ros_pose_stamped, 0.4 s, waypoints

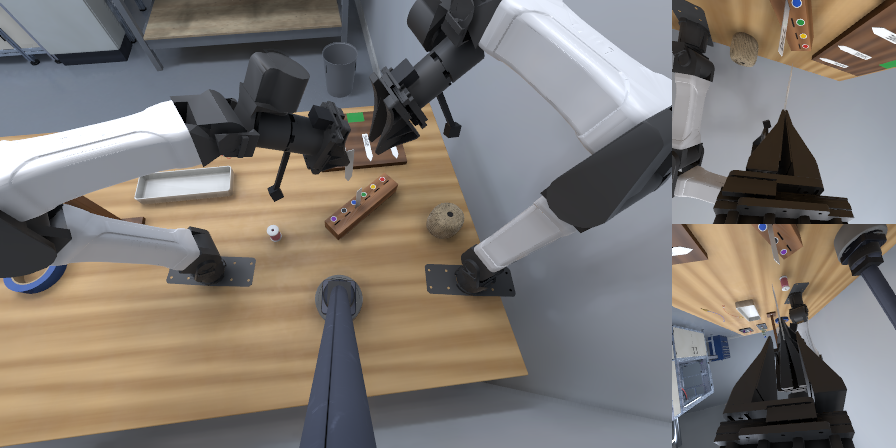R 251 -62 233, -31 72 -62, -94 -34 6, 31. L 233 0 196, 30 -80 -53, 94 35 0, 1. Camera -99 2 623, 42 2 -91, 4 -100 0
right_pose: {position: {x: 0.2510, y: -0.0622, z: 0.2327}, orientation: {x: -0.730, y: 0.526, z: 0.373, w: 0.227}}
right_gripper: {position: 0.0312}
left_pose: {position: {x: 0.2326, y: -0.0001, z: 0.1964}, orientation: {x: 0.498, y: 0.718, z: -0.278, w: 0.398}}
left_gripper: {position: 0.0008}

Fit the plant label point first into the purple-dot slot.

right_pose: {position: {x: 0.2503, y: -0.0552, z: 0.2321}, orientation: {x: -0.734, y: 0.518, z: 0.371, w: 0.236}}
right_gripper: {position: 0.0180}
left_gripper: {position: 0.0000}
